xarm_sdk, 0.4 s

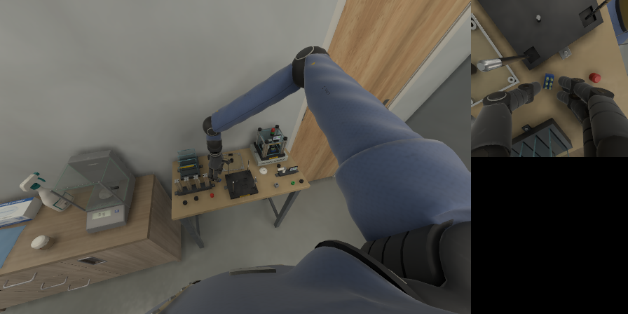R 709 -58 59, -5 3 -100, -81 59 6, 30, tips 0 -27 176, 15 25 178, -15 25 178. Base. Head -14 48. Camera 135 -24 858, 64 -16 -75, -25 -97 0
arm.set_servo_cartesian([708.5, -57.5, 58.9, 176.8, -0.3, -125.9])
arm.set_gripper_position(166)
arm.move_thumb(0.0, -26.9, 176.4)
arm.move_index(15.2, 25.3, 178.0)
arm.move_middle(-15.2, 25.3, 178.0)
base.move(0.0, 0.0, 0.0)
head.move(-14.3, 48.0)

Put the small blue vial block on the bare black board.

arm.set_servo_cartesian([708.8, -56.3, 38.2, 175.9, 0.5, -124.9])
arm.set_gripper_position(165)
arm.move_thumb(0.0, -26.9, 176.2)
arm.move_index(15.2, 25.1, 178.1)
arm.move_middle(-15.2, 25.1, 178.1)
base.move(0.1, 0.0, 0.0)
